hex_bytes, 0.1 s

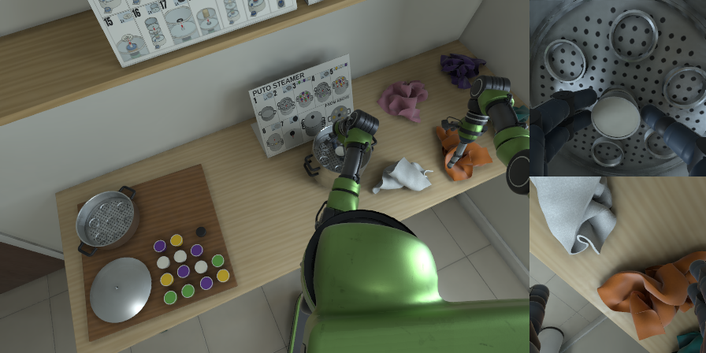R 614 951 564, 1 100 7, 21 -7 97, 126, tips 0 -75 146, 12 74 147, -12 74 147. L 239 1013 586, 5 99 -10, -49 11 86, 42, tips 0 30 145, 12 -27 146, -12 -30 147. Base. Camera 1131, -4 90 43, 100 5 0

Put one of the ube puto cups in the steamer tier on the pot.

8008008008008008000008008008008008008008008008007FF8027D8800800800A60800800800800800800800800800800800800
